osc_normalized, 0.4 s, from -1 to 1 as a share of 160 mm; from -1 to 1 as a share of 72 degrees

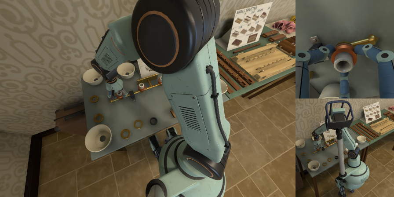R 405 234 76, -1 -1 -100, 72 69 -1, 44, tips 0 -30 146, 25 15 146, -27 15 147. Base. Head -22 62. Camera 37 186 625, 44 -18 -88, -38 -93 0

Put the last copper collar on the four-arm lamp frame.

[-0.150, 0.351, 0.131, 0.000, 0.000, 0.000, -0.10, 0.000, -0.107, 0.003, 0.090, 0.058, 0.001, -0.096, 0.062, 0.001, 0.000, 0.000, 0.000, 0.000, 0.000]
